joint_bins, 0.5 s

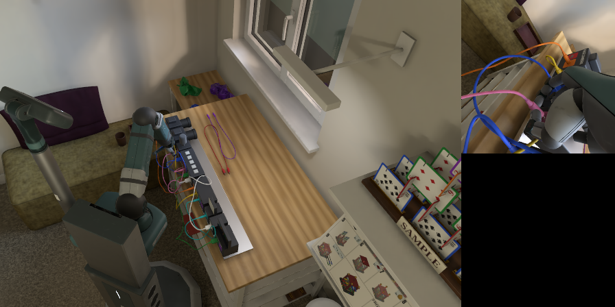R joints -15 51 104 -7 -35, 609 144 826, 11 -33 -94, 73 67 -15, 0, tips 17 35 106, 21 54 108, 7 46 63. Torso joints 679. Base. Camera -525 -606 2351, 62 23 -75, 38 -92 4

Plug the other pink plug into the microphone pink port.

129 129 127 129 127 0 128 128 128 128 128 128 128 128 128 128 128 128 128
